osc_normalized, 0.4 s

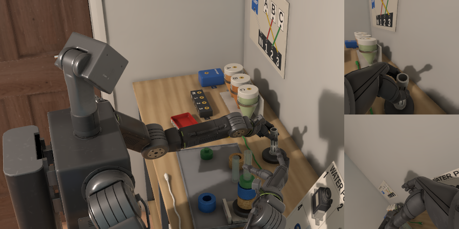R 487 -63 1164, -13 99 1, 98 13 15, 81, tips 13 -10 103, 18 89 104, 3 90 105, -11 90 102, -24 88 86. L 732 355 913, 68 -31 -67, -41 -91 0, 17, tips 13 -26 104, 20 -53 105, 6 -58 105, -9 -36 47, -18 -35 43. Camera -10 -1100 2014, 21 83 -52, 96 -27 -5

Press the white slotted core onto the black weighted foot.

[-0.002, 0.000, 0.001, 0.000, 0.000, 0.000, -1.00, 0.000, 0.000, 0.000, 0.000, 0.000, 0.000, 0.000, 0.000, 0.000, 0.000, 0.000, 0.000, 0.000, 0.000, 0.000, -0.001, -0.012, -0.072, 0.000, 0.000, 0.000, 1.00, 0.007, -0.050, -0.029, -0.004, 0.025, -0.012, -0.002, 0.023, -0.016, 0.000, 0.000, 0.000, 0.000, 0.000, 0.000]
